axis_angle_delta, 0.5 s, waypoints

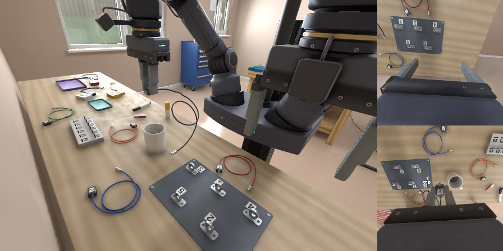R 522 -95 282, 0 0 -100, 4 -100 0, 21. L 514 248 292, 0 0 -100, 0 100 0, 110. Base. Camera 751 281 426, -61 -60 -51, -72 69 5

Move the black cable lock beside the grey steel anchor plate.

right position: -1.2 4.7 0.0; rotation: 0.00 0.00 1.00 34.8; gripper: 0.0
left position: 0.0 0.0 0.0
base: 0.0 0.0 0.0
